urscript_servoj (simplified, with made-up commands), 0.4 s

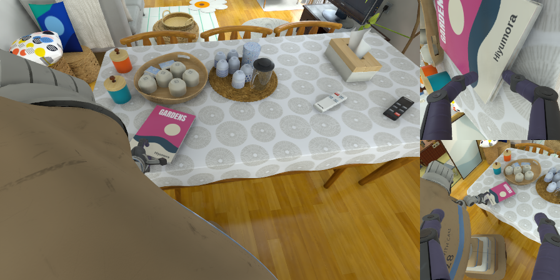R joints 130 28 -75 95 -48 50 -148, 287 15 1327, -15 80 -59, 97 1 -23, 126, tips 0 -74 146, 0 74 147. L joints -51 14 -14 129 62 -36 17, 143 465 758, 44 58 -69, -42 -55 -72, 34, tips 0 26 146, 0 -25 146. Torso joints 491. Head 47 56. Camera 68 53 1349, 39 41 -82, 73 -68 0
right: servoj([2.2677, 0.4864, -1.3083, 1.6591, -0.8336, 0.8654, -2.5804])
right: rq_move(0)
right: set_thumb([0.000, -0.074, 0.146])
right: set_index([0.000, 0.074, 0.147])
left: servoj([-0.8959, 0.2527, -0.2363, 2.2513, 1.0793, -0.6234, 0.2951])
left: rq_move(186)
left: set_thumb([0.000, 0.026, 0.146])
left: set_index([0.000, -0.025, 0.146])
set_torso([0.491])
set_head([0.8198, 0.9687])

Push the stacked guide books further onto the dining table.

right: servoj([2.2693, 0.4853, -1.3086, 1.6567, -0.8342, 0.8669, -2.5806])
left: servoj([-0.9795, 0.1261, -0.3572, 2.3063, 1.1970, -0.2110, 0.1696])
left: rq_move(62)
left: set_thumb([0.000, 0.062, 0.146])
left: set_index([0.000, -0.061, 0.147])
